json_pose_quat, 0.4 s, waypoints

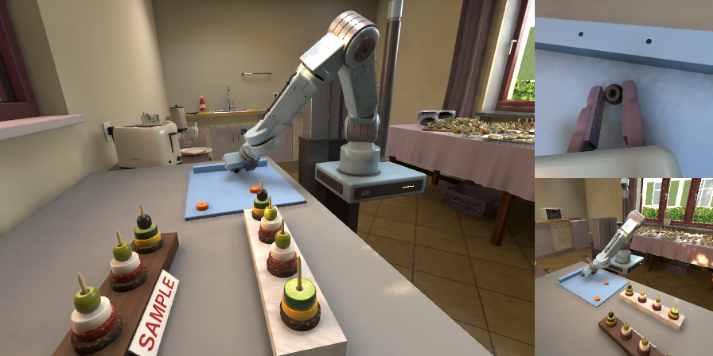R 64 -474 30, -74 -28 -61, -36 93 0, 21. Camera 903 -577 269, -92 22 -32, 24 97 -4
{"arm": {"position": [0.064, -0.474, 0.030], "rotation": [0.434, 0.162, -0.883, 0.079], "gripper": 0.021}}

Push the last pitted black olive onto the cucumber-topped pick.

{"arm": {"gripper": 0.017}}
